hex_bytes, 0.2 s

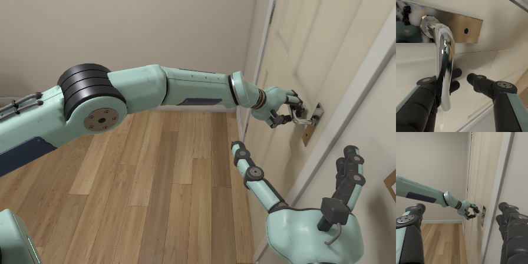R 162 323 247, 11 7 99, 99 2 -11, 152, tips 0 -92 177, 15 90 178, -15 90 178. L 319 543 598, 79 54 28, -51 84 -19, 12, tips 0 22 177, 15 -9 179, -15 -16 179. Camera 1518, 1 73 68, 100 -1 0

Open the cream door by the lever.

8008037FA7FE80080000080080080080080080080080080082185082B7CE82F7C9F7C8007DA8008008008008007DF7F7
